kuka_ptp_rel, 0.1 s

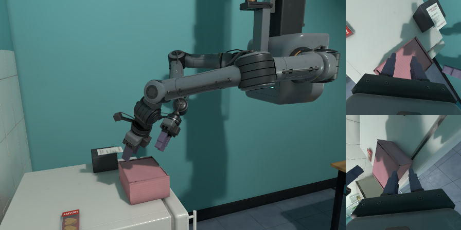R joints 97 39 -124 117 -29 -34 15, 519 -102 966, 57 29 -77, -48 -64 -60, 30. L joints 91 21 -105 67 -44 15 -79, 670 42 1009, 24 -49 -84, -69 -69 21, 40. Torso joints 471. Camera 782 931 1355, -29 -93 -22, -95 30 -2

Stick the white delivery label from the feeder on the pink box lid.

R: PTP_REL {A1 -3.07, A2 3.66, A3 0.28, A4 -0.25, A5 8.04, A6 -2.17, A7 -3.59}
L: PTP_REL {A1 2.19, A2 0.96, A3 -0.77, A4 4.59, A5 -2.64, A6 -3.58, A7 1.24}
L: GRIP(7.6)
SET_torso({t1 -1.6})
